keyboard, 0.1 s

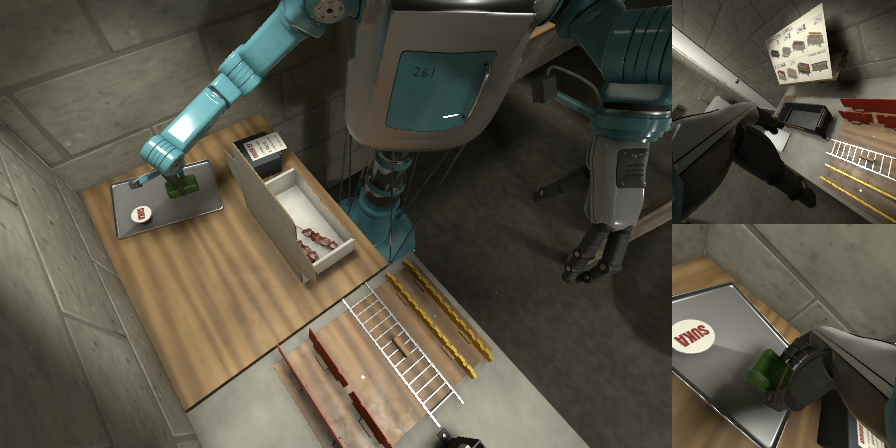R -387 817 567, 8 99 -9, -44 12 89, 48, tips 15 15 124, 21 78 125, 4 78 125. L 317 382 209, 0 100 0, -9 0 100, 96, tips 15 12 123, 21 -106 124, 4 -106 125. Base. Camera 899, 6 87 49, 100 -6 0

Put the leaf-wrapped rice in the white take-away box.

R> d2 r4 w19 k2 q3 x15
